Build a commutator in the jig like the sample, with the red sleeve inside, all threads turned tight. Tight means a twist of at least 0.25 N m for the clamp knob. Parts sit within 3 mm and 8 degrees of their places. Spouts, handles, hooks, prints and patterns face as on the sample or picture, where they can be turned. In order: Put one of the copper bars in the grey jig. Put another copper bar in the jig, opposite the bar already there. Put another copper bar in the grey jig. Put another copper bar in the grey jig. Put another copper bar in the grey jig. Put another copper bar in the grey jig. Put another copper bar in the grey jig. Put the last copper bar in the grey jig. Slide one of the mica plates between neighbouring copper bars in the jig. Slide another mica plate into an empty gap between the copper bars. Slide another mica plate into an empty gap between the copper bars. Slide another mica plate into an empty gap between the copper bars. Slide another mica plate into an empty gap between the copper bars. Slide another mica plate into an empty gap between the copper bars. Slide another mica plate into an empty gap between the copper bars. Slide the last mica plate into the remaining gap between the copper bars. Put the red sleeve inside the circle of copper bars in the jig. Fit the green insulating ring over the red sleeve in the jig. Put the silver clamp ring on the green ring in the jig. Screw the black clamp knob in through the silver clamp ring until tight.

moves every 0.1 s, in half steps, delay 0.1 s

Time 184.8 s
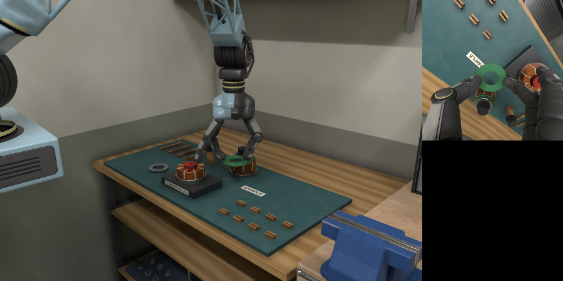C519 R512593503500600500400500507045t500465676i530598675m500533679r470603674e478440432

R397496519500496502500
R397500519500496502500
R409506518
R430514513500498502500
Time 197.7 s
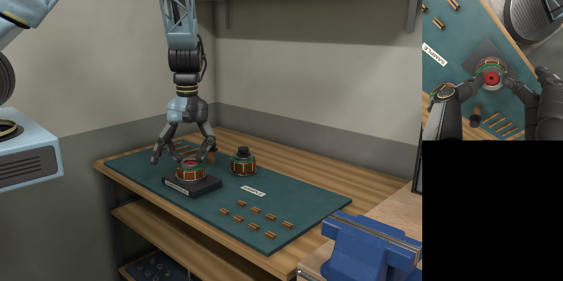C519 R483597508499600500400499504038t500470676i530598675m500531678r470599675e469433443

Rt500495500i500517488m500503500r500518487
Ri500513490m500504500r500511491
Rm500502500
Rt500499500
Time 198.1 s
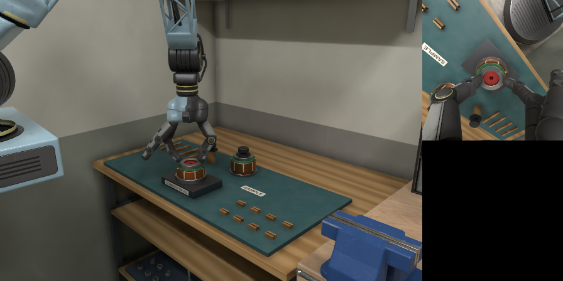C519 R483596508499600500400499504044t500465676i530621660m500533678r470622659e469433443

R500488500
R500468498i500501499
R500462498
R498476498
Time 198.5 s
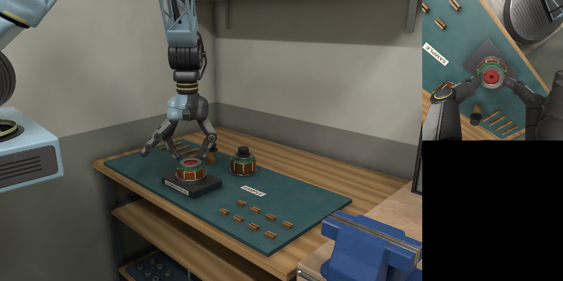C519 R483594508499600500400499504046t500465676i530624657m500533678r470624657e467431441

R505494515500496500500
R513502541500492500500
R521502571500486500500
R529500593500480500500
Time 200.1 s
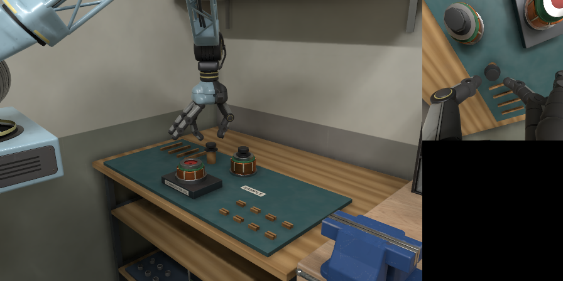C519 R498595554500600500404500471046t500464676i530625657m500533678r470624657e482455465

hold
hold
R500510498500496500500
R503522496500492500500
R503530496500492500500
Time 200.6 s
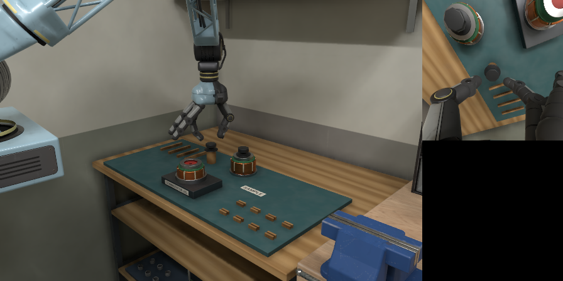C519 R498596554500600500405500470046t500464676i530625657m500533678r470624657e483455465

R503530496500494500500e514522501
R500522498500496500500
R500516498
hold
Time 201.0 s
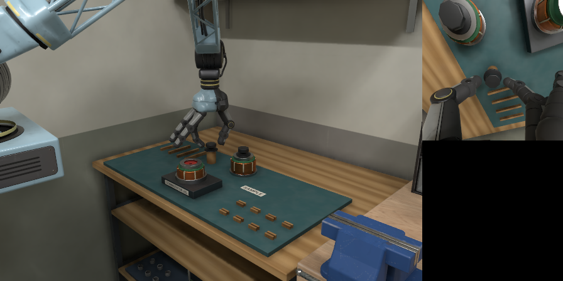C519 R499601553500600500406500466046t500464676i530625657m500533678r470624657e485459465

hold
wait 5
Rt500503500m500497500
Rt500505500m500495500
hold
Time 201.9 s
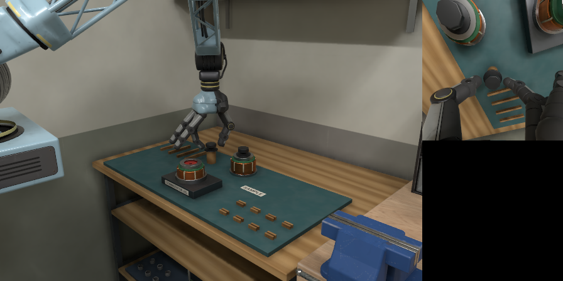C519 R499602553500600500406500466045t500465676i530625657m500533678r470624657e485459466

Rt500505500m500495500
Rt500505500m500495500
Rm500495500
Rt500505500m500495500
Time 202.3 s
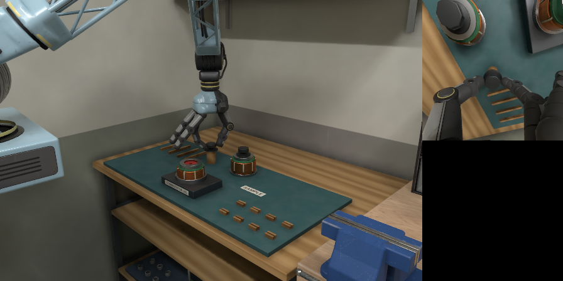C519 R499602553500600500406500466032t500471676i530625657m500527678r470624657e485459466

Rt500508498i500497502m500486496r500498502
Rt500518493i500493506m500472488r500493506
Rt500526489i500493506m500461480
R500490500i500492506m500462481r500492506
R500474500t500526489i500492506m500461481r500492506
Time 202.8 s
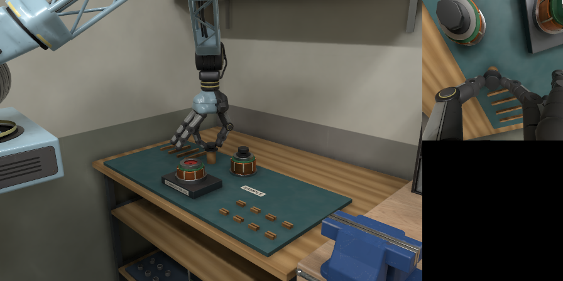C519 R499602553500600500406500466028t500473675i530619662m500524677r470618662e485459465

R500452498i500492506r500492506
R500436498i500492505r500492505
R500428500i500492505r500492505
R500426502i500492505r500492505
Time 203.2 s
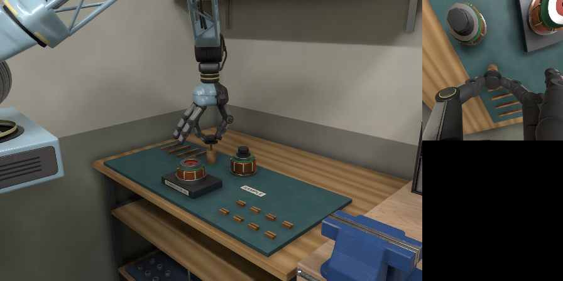C519 R499592553500600500406500466028t500473675i530609669m500524677r470609669e482453462

R496434487i500492505r500492505
R487450461i500492504r500493504
R476470430500502500500
R471486407500504500500
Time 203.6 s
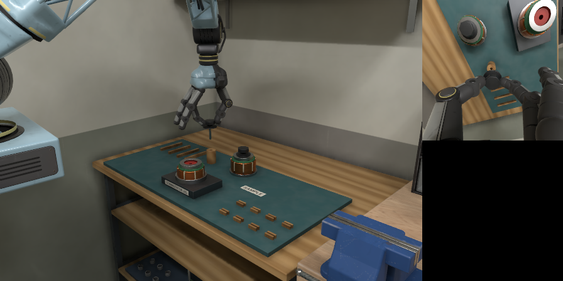C519 R497580548500600500406500466028t500474675i530599674m500524677r470600674e477444454

R465496394i500496501r500498501
R464498389500504502500e469454429
R464500389500504502500e466456431
R466500390500504502500e462456434
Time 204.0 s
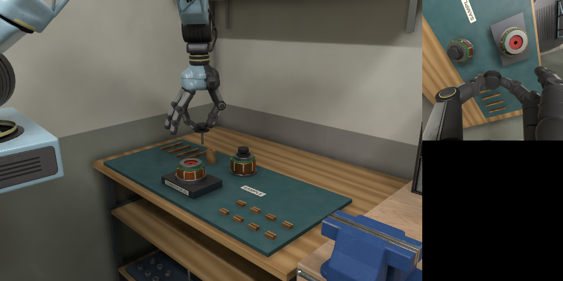C519 R490579527500600500405501468028t500474675i530594676m500524677r470598675e470433440

R467504402498504502500e465464447
R475514426
R486518455
hold
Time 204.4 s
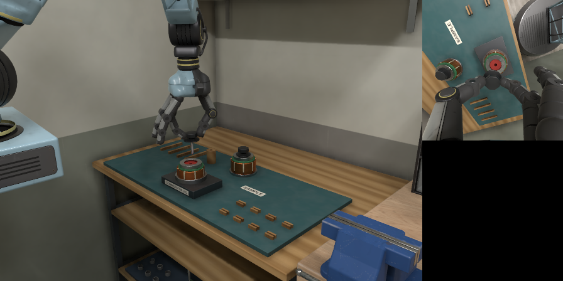C519 R485580510500600500404500470028t500474675i530594676m500524677r470598675e465428433

R499500496500500500500
hold
R500500500
hold
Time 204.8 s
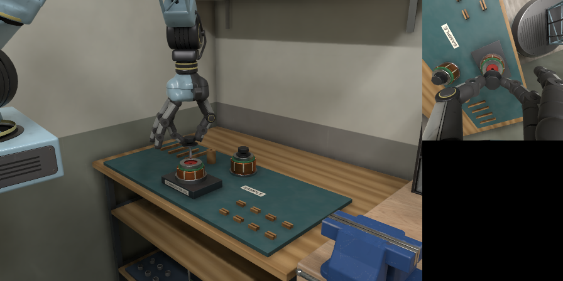C519 R484582508500600500404500471028t500474675i530594676m500524677r470598675e464428432

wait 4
R500504500
R500508500
R500510500
R500510500498500502500
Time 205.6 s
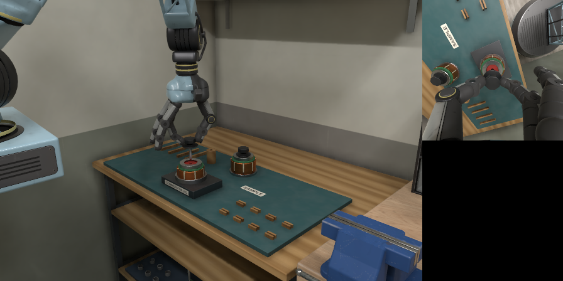C519 R484583508500600500404500470028t500474675i530594676m500524677r470598675e465428432

R500512500
R500516500500500500500
R500520500
R498522500
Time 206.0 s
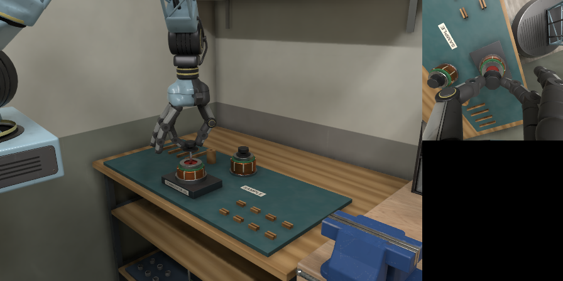C519 R484586508500600499404499471028t500474675i530594676m500524677r470598675e467430433

R500524500
R500524498
R500520500
R500518500
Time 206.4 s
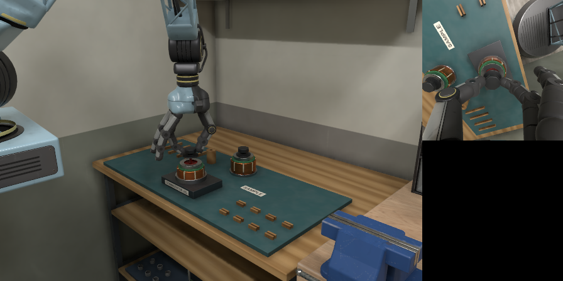C519 R484591508500600500404500470028t500474675i530594676m500524677r470598675e469432436

R500514500
R500510500
R500508500
R500506500
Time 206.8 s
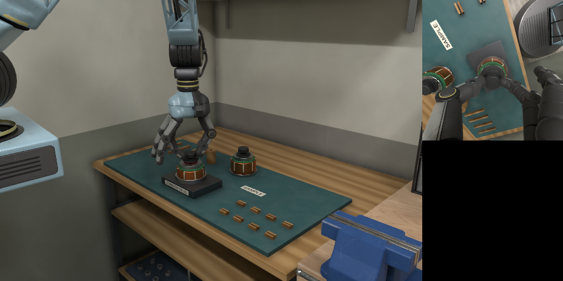C519 R484594508500600499404499470028t500474675i530594676m500524678r470598675e471434438

R500504500
hold
hold
R500502500500528500500
R500504500500558500500
